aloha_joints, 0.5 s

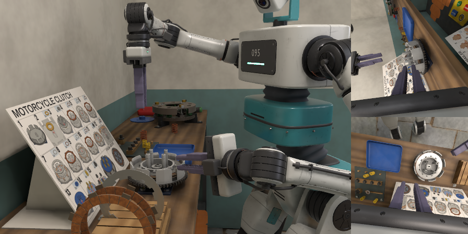R joints 106 20 -89 82 -76 99 -95, 488 -71 1040, 0 0 -100, 38 93 0, 26. L joints -7 35 5 114 103 -63 23, 427 147 919, 38 -90 -22, -5 22 -97, 14. Torso joints 343. Base. Camera 657 900 1196, -27 -94 -20, -96 28 -2
[-0.124, 0.602, 0.087, 1.995, 1.795, -1.105, 0.400, 0.11, 1.849, 0.343, -1.552, 1.424, -1.325, 1.719, -1.652, 0.20, 0.343, 0.000, 0.000, 0.000]

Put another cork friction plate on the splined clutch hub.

[-0.176, 0.819, 0.369, 2.051, 1.683, -1.163, 0.147, 0.16, 1.849, 0.343, -1.553, 1.425, -1.325, 1.719, -1.652, 0.20, 0.343, 0.000, 0.000, 0.000]
